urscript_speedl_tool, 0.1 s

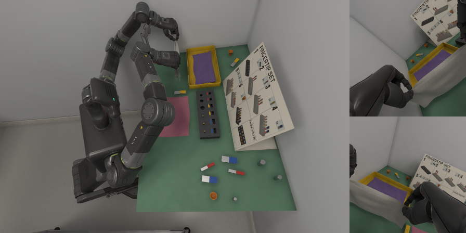R -92 665 643, 17 94 28, 98 -18 1, 0, tips 16 40 122, 16 56 124, 7 45 63, -10 43 56, -22 42 51. L -96 665 834, 18 98 8, -98 18 0, 0, tips 17 -41 122, 17 -55 124, 7 -45 63, -10 -43 56, -22 -42 51. Base. Camera 846, -13 89 45, 99 14 0

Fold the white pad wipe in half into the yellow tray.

speedl(in_tool([0.007, 0.118, 0.022, -0.10, -0.01, 0.01]), a=5) # right
rq_move(255) # right
set_thumb([0.000, 0.000, 0.000]) # right
set_index([0.000, 0.000, 0.000]) # right
set_middle([0.000, 0.000, 0.000]) # right
set_ring([0.000, 0.000, 0.000]) # right
set_little([0.000, 0.000, 0.000]) # right
speedl(in_tool([-0.011, -0.117, 0.018, 0.13, -0.02, -0.01]), a=5) # left
rq_move(255) # left
set_thumb([0.000, 0.000, 0.000]) # left
set_index([0.000, 0.000, 0.000]) # left
set_middle([0.000, 0.000, 0.000]) # left
set_ring([0.000, 0.000, 0.000]) # left
set_little([0.000, 0.000, 0.000]) # left
set_base([0.000, 0.000, 0.00])
